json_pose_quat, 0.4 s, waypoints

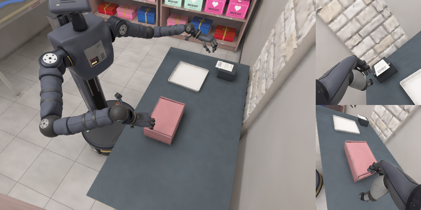R 564 -139 159, -15 2 -99, 54 84 -7, 72, tips 15 3 124, 21 90 126, 4 91 125, -13 91 122, -28 92 108. L 551 641 139, 55 7 -84, -83 -10 -55, 16, tips 15 -32 124, 21 -62 125, 4 -62 125, -13 -63 122, -28 -65 109. Base. Camera 933 -488 987, -36 48 -80, 79 61 1
{"right": {"position": [0.564, -0.139, 0.159], "rotation": [0.077, -0.282, -0.956, 0.013], "gripper": 0.072, "thumb": [0.015, 0.003, 0.124], "index": [0.021, 0.090, 0.126], "middle": [0.004, 0.091, 0.125], "ring": [-0.013, 0.091, 0.122], "little": [-0.028, 0.092, 0.108]}, "left": {"position": [0.551, 0.641, 0.139], "rotation": [0.217, -0.716, 0.636, -0.188], "gripper": 0.016, "thumb": [0.015, -0.032, 0.124], "index": [0.021, -0.062, 0.125], "middle": [0.004, -0.062, 0.125], "ring": [-0.013, -0.063, 0.122], "little": [-0.028, -0.065, 0.109]}, "base": [0.000, 0.000, 0.000]}

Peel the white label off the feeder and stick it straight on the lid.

{"right": {"gripper": 0.073, "middle": [0.004, 0.091, 0.126]}, "left": {"position": [0.572, 0.618, 0.096], "rotation": [0.325, -0.631, 0.623, -0.328], "thumb": [0.015, -0.031, 0.124]}}
